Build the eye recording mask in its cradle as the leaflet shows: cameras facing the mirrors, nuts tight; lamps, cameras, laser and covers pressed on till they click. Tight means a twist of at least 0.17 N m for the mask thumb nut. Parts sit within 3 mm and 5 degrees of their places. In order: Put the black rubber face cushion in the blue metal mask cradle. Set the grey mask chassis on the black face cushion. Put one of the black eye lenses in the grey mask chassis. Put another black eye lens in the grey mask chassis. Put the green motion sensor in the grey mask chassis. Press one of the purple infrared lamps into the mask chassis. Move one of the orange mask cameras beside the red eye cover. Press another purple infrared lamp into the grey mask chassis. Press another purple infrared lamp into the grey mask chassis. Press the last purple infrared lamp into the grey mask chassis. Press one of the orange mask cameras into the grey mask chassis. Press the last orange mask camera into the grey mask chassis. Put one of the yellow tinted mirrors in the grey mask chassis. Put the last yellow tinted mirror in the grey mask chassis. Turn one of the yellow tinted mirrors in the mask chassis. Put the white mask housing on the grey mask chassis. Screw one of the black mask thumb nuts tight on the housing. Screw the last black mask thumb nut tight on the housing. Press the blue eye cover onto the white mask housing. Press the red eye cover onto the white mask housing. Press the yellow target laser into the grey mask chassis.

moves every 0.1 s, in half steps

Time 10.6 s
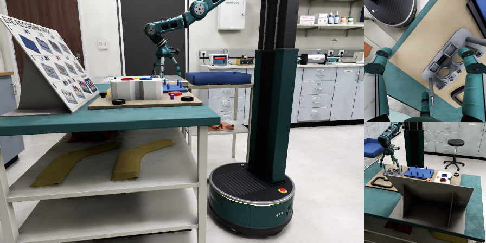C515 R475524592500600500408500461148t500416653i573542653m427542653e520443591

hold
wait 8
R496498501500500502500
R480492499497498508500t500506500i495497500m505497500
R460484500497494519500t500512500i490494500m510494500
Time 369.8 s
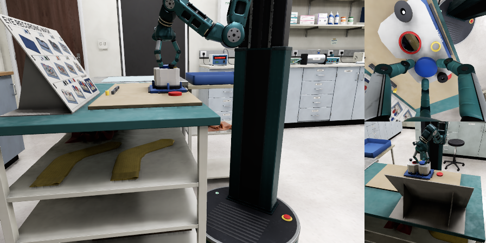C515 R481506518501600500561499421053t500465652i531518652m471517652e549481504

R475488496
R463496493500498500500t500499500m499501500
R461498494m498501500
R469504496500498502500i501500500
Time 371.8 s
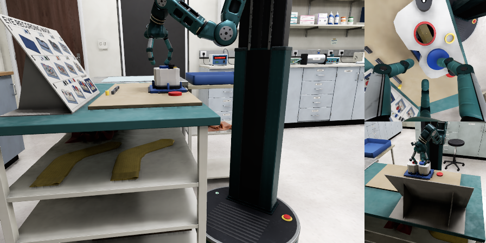C515 R473504517500600500563500422057t500464652i533519654m469518652e541479504

R508454487t500496500i503502498m496502500
R521458465i502501498
R539478436i502501499
R556496411
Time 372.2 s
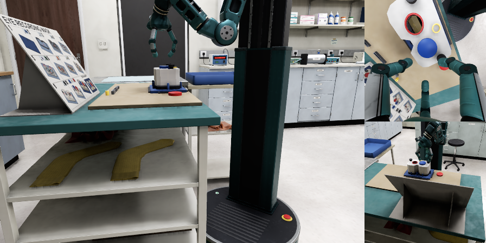C515 R478497508500600500563501422063t500460652i535520652m465520652e540479501

R561524402
R554560411
R544588429
R535604446498502498500
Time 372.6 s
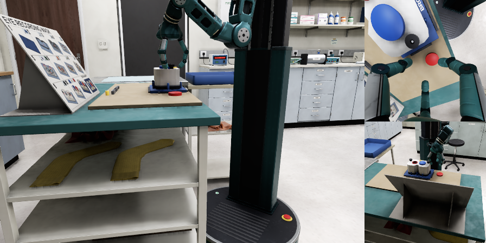C515 R489510490500600501563501422064t500460652i535520652m465520652e552482499

R525596460
R518574471
R512544482
R505520491
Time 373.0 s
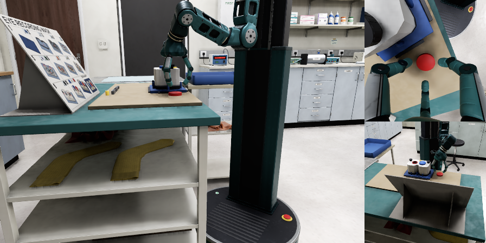C515 R492524485500600500562500421064t500460652i535520652m465520652e559482502

hold
R500500500
hold
R500512500
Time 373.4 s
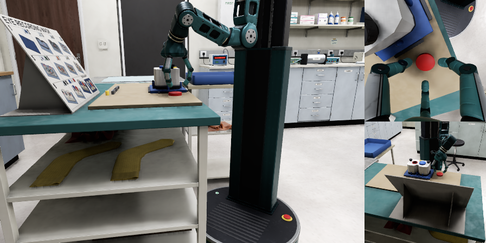C515 R492524485500600500562500421064t500460652i535520652m465520652e559482502

R500532500
R500542500
R500538500
R500526500
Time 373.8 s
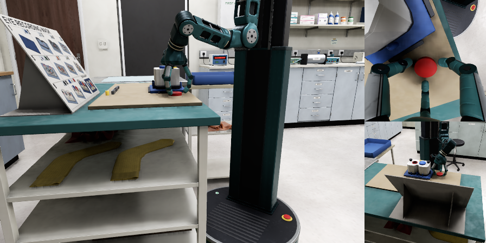C515 R492532485501600500562500421064t500460652i535520652m465520652e560482502

hold
hold
Rt500502500i498499500m502499500
Rt500508500i493496500m507496500
Rt500502500i499499500m501500500
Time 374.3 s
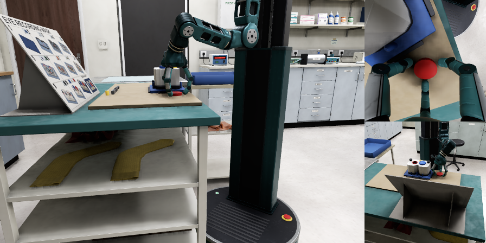C515 R492533485500600500562500421060t500462652i533519652m467519652e560482502

Rt500504499i494497499m505497499
Rt500501500i499499500m501499500
Rt500504500i496498500m503498500
Ri497498501m503498501
Rt500501500i496498500
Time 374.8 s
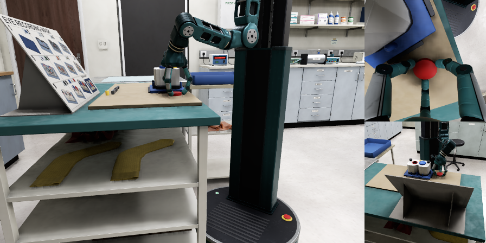C515 R492532485500600500562500421050t500466652i529517653m471517653e560482502

Rt500501500i499499500m501499500
Rt500505499i494496498m506497498
Rt500509498i489494496m510494496
Rt500510497i488493495m512493495
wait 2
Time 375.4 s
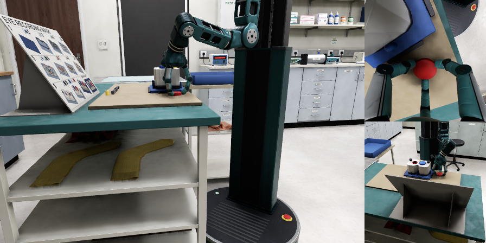C515 R492532485500600500562500421048t500467652i527516652m472516652e560482502

R500478500
R500450500
R500418500
R500398500
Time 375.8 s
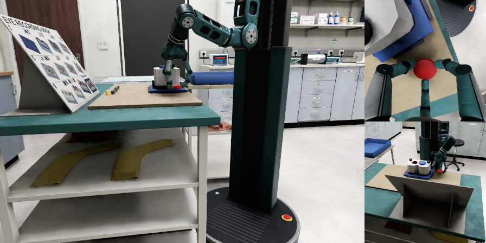C515 R492523485500600500562500421048t500467652i527516652m472516652e559482502

R498396500500500502500
R499408504501500504500
R496426515499500506500
R492442529499500506500
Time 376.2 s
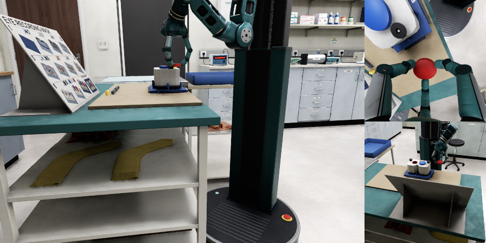C515 R492504486497600499562502422048t500467652i527516652m472516652e554482499

R488462544500500502500
R486476557501500496500
R478490574501502494500
R474496589501502494500
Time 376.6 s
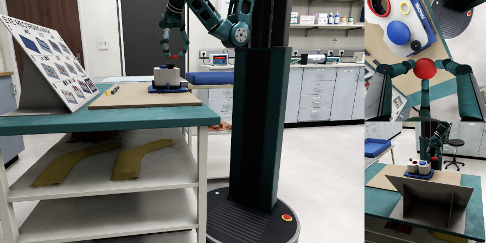C515 R489498498498600499562501421048t500467652i527516652m472516652e550481500

R471500605501500496500
R468502616502500498500
R469514618i489493496m510493497
R472526611
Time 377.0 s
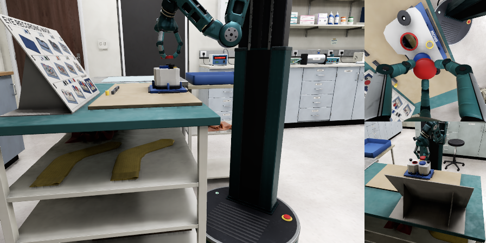C515 R483499521501600499561499421048t500467652i527516652m472516652e546481505

R478536584
R486534555
R492522525
Ri490493496m510493496
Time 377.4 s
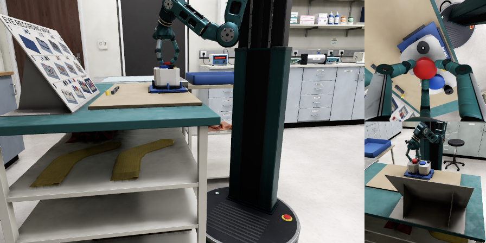C515 R479505534501600499561499421048t500467652i527516652m472516652e546480508

Ri490493496m510493496
Ri490493496m510493496
R500502500i490492496m510493496
R500506500503500504500i490492496m510493496
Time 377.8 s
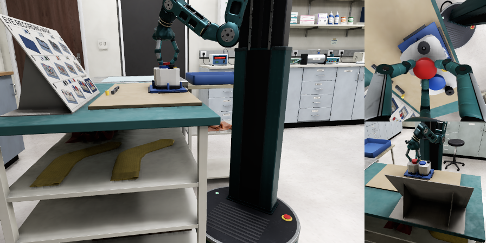C515 R479505534500600500561500421048t500467652i527516652m472516652e546480508

R502510498t500510497i490492496m510493496
R502514498503500504500i490492496m510493496
R500514498i490492496m510493496
R500508500i490492496m510493496
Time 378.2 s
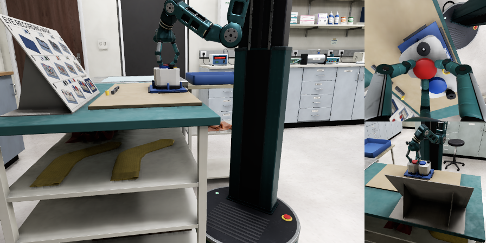C515 R479508534498600502561503421048t500467652i527516652m472516652e549481507

R500502500i490492496m510493496
Ri490492496m510493496
Ri490492496m510492496
Rt500507498i492494498m507494498
Rt500502499i497498499m502498499
Rt500499500i501500500m499500500
Rt500499500i501501500m499501500
Rt500498500i502501500m499501500
Rm499501500
R500498500
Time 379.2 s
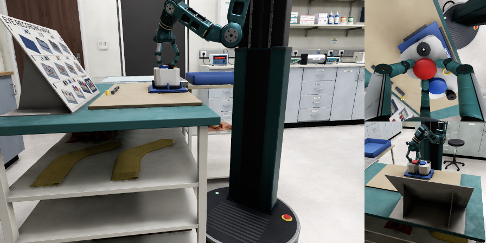C515 R479508534498600501561503421053t500465652i530517652m470517652e549481507

R498488500
R494478499i501501500
R479482497498500498500m499501500
R465492495497498496500t500499500
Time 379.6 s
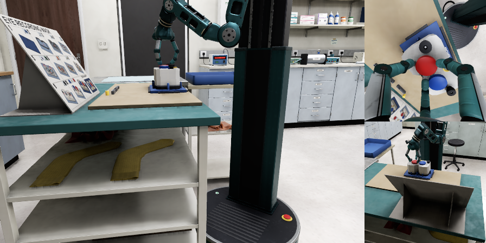C515 R478505534498600501561502421054t500464652i531518652m470518652e546480507

R459500496
R463502495
R477508497498500498500
R494514499
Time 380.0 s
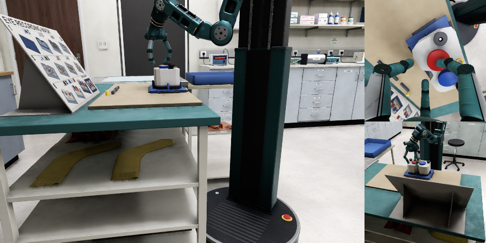C515 R470506533500600500562500422056t500463652i531518652m469518652e539479508

R502520500500500500500
R500524500i500500501
R498524498
R496520499i502501503
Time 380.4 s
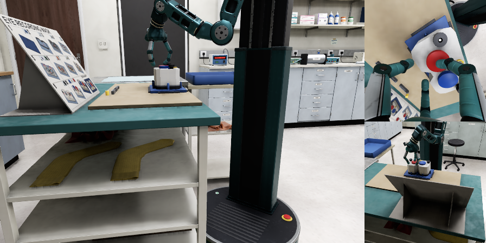C515 R471507533501600500562500422055t500463652i530517650m469518652e539478508

R496512499i502501504
R498502498i502501504
R500498498i502501504
R500496500i502501503
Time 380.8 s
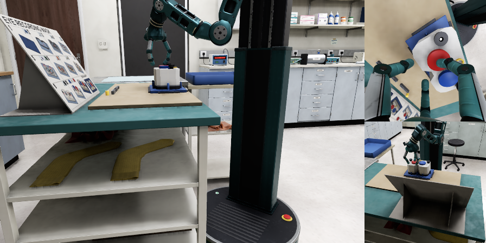C515 R470506533501600500562500422056t500463652i531518653m469518652e538479508

R502496500
hold
hold
Ri500500499
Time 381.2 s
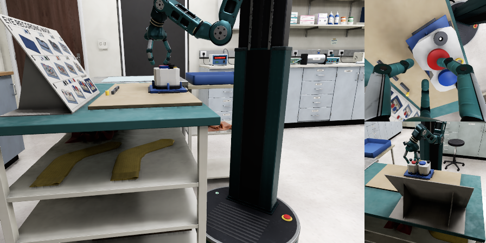C515 R470505533500600500562500422057t500463652i533519654m469518652e538479508

R498498498
R491484491i499499498
R481470479500498500500t500503500i494497499m502499500
R459472457500496500500t500508500i490494499m507496500
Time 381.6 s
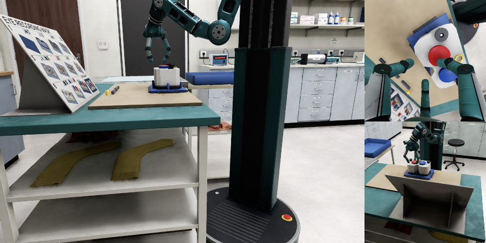C515 R468502531500600500562500422055t500464652i531518653m469518652e536478508

R438484436500496500500t500512500i489494499m510494500
R422494420500496500500t500512500i490494499m510494500
R414500411500496500500t500505500i496497500m509495500
R412506408500494500500t500505500i496498500m504498500
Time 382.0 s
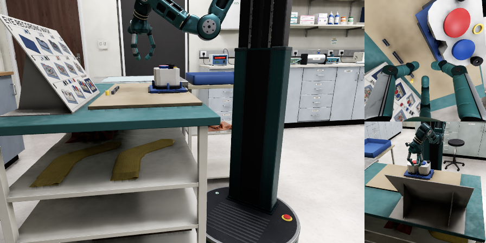C515 R453500515500600500565500424030t500477652i520511652m479512652e523472503

R414516409t500501500i499500500m501500500
R421538416498494502500t500508497i491495496m507496496
R426560424498494502500t500502500i499499500m501499500
R433576431498494502500t500505498i494496497m507496497
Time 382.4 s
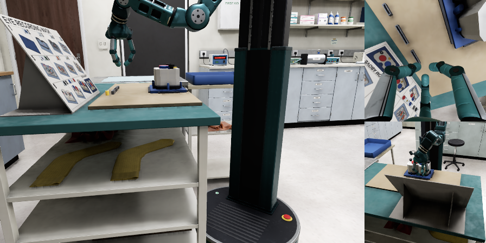C515 R436508498501600500568500426019t500482651i515509650m484509650e511464495

R441578440t500509496i489494494m512493494
R455566454500496502500t500498501i502501502m498501502
R469546468m495503503
R484524484
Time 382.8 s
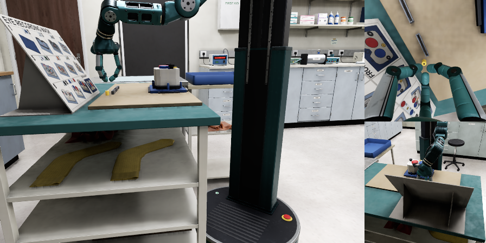C515 R426521488501600501570500428016t500482651i513508651m486508651e502455490

hold
R500500500498500502500i502501500
hold
hold
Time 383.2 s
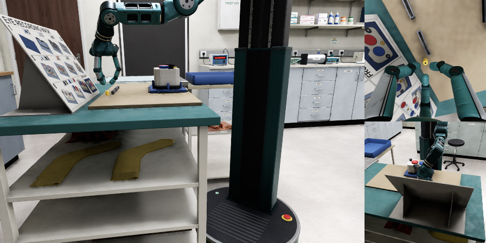C515 R426522487500600500570500428024t500479652i517510652m483510652e501454489

R500524500
R500544500
R502544500
R500530500
